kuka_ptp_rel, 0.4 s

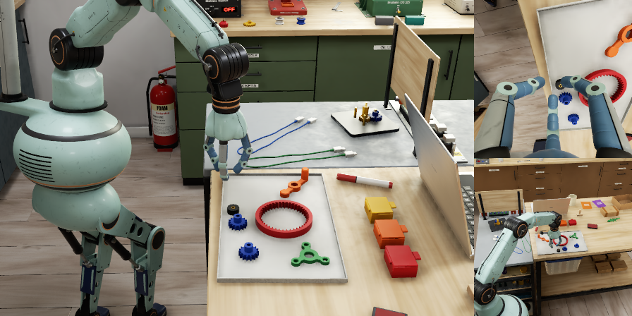R joints 112 51 67 8 66 -13, -261 -590 971, 0 0 -100, -23 -97 0, 31, tips 0 -23 146, 20 11 147, -20 12 147. Torso joints 262. Base. Camera -1271 -1096 1621, 79 38 -48, 43 -90 0

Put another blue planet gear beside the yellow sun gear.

PTP_REL {A1 -0.08, A2 0.01, A3 -0.02, A4 -0.04, A5 0.01, A6 0.10}
GRIP(30.7)
SET_base({forward -52.1, left -3.9, turn_left 0.02})
